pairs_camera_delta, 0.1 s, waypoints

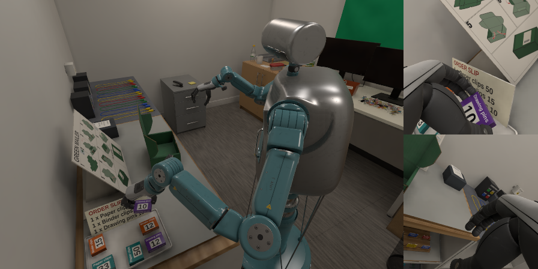R -11 -190 1250, -24 81 54, -96 -26 -4, 50, tips 14 14 124, 21 79 126, 4 79 125. L -204 234 734, -2 69 72, 99 -7 9, 53, tips 15 -12 124, 21 -80 125, 4 -81 125. Base. Camera 1493, -1 -84 -54

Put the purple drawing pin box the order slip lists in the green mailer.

R: position x=-1 y=+0 z=+0 grip=-1 thumb thumb_x=+0 thumb_y=+0 thumb_z=+0 index index_x=+1 index_y=+1 index_z=+0 middle middle_x=+0 middle_y=+0 middle_z=+0 | L: position x=+30 y=-33 z=+31 rotation rx=+0.3 ry=+2.1 rz=+0.7 grip=-14 thumb thumb_x=+0 thumb_y=-10 thumb_z=-1 index index_x=+0 index_y=+6 index_z=-1 middle middle_x=+0 middle_y=+5 middle_z=-1 | base forward=+0 left=+0 turn_left=+0.0
